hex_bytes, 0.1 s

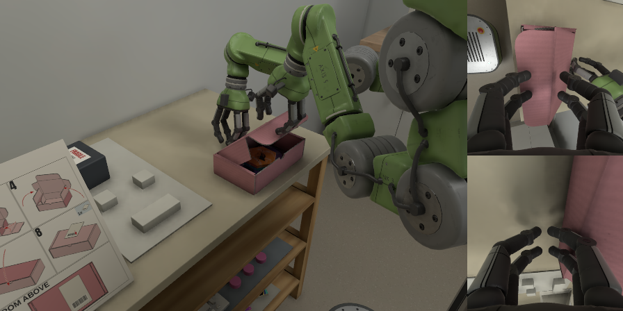R -7 555 894, -12 96 -26, 77 -8 -64, 8, tips 18 -13 147, 18 11 146, -18 13 146, -18 -13 146. L 106 429 783, -22 95 20, -72 -30 63, 43, tips 18 30 146, 18 -30 146, -18 -29 146, -18 30 147. Base. Camera 603, 1 57 82, 100 -1 0

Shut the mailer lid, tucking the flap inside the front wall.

800800800800800800EB48008008008008008008008008008008008007FC7EA8618197FF800A86800800800800800800800800800800800800800800800
